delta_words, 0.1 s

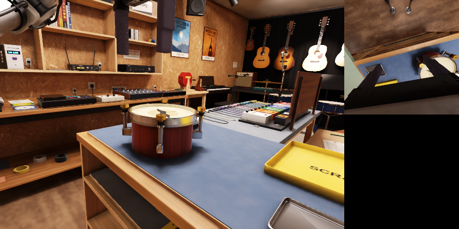R -53 -34 316, 0 100 0, -67 0 75, 110. Base. Camera 263, 1 24 97, 100 -5 0

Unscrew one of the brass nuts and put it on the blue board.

R right 0 B471533512
